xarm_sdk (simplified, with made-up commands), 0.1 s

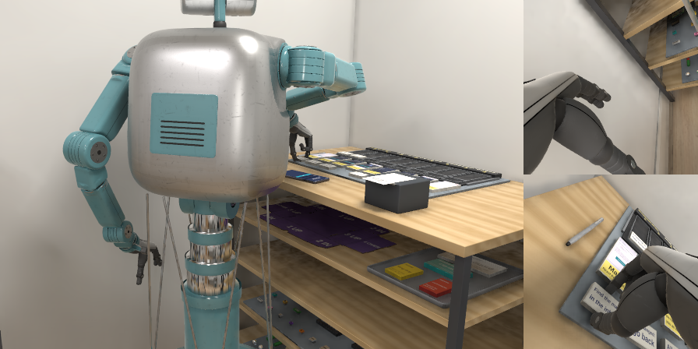R 537 -111 863, 0 0 -100, 76 -65 0, 19, tips 15 24 124, 15 71 125, 6 44 74. L 100 270 532, 14 0 -99, -99 0 -14, 96, tips 15 12 123, 21 -106 124, 4 -106 125. Base. Camera -1183 -568 1200, 92 32 -22, 33 -94 1
right.set_servo_cartesian([537.4, -111.1, 863.1, 179.8, -0.2, 49.4])
right.set_gripper_position(165)
right.move_thumb(15.1, 23.5, 124.4)
right.move_index(15.1, 70.7, 125.3)
right.move_middle(6.0, 43.7, 74.5)
left.set_servo_cartesian([99.7, 270.4, 532.2, -172.1, 0.0, -89.8])
left.set_gripper_position(850)
left.move_thumb(15.1, 12.0, 123.1)
left.move_index(21.2, -105.7, 124.2)
left.move_middle(4.1, -106.2, 125.3)
base.move(0.0, 0.0, 0.0)

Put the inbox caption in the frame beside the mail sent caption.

right.set_servo_cartesian([537.3, -111.2, 863.0, 179.8, -0.2, 49.4])
right.set_gripper_position(16)
right.move_thumb(16.1, 34.5, 122.4)
right.move_index(16.1, 60.7, 123.3)
right.move_middle(6.0, 43.7, 71.6)
left.set_servo_cartesian([99.6, 270.4, 532.2, -172.1, 0.0, -89.8])
left.move_middle(4.1, -106.1, 125.3)
base.move(-0.2, 0.0, 0.0)
